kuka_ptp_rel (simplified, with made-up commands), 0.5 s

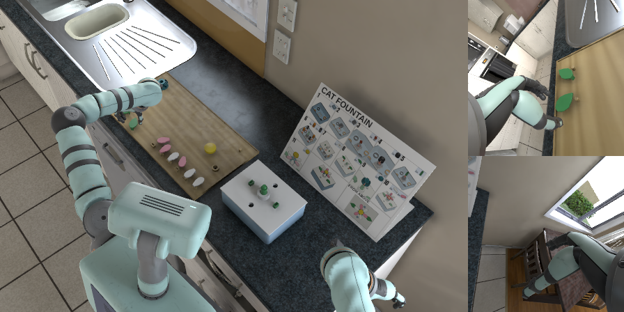R joints 153 105 -104 129 -145 144 -144, 365 -361 285, 0 0 -100, 64 -77 0, 81, tips 13 -10 103, 18 89 104, 3 90 105. L joints 104 96 -113 86 118 -114 167, 419 605 58, 0 -1 -100, 51 -86 1, 48, tips 13 -9 105, 20 -69 105, 6 -69 105. Torso joints 212. Base. Camera -87 -378 1269, 43 41 -80, 69 -72 0

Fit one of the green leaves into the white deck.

L: PTP_REL {A1 -1.10, A2 -0.54, A3 -0.13, A4 -3.10, A5 0.64, A6 0.71, A7 -0.87}
L: GRIP(47.9)
